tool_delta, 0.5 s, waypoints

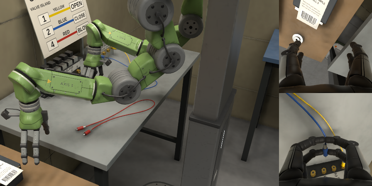R -197 779 1340, -9 98 -20, -42 -22 -88, 0, tips 19 -7 129, 18 4 129, -18 11 129, -18 -12 129. L -316 730 849, 0 100 0, -2 0 100, 126, tips 18 74 147, 18 -74 147, -18 -74 147, -18 74 147. Base. Camera 836, 2 52 85, 100 -3 0

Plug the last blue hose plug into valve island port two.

R440533528496500501501t500511492i500482487m500482489r500519488 L501500500 B500500500
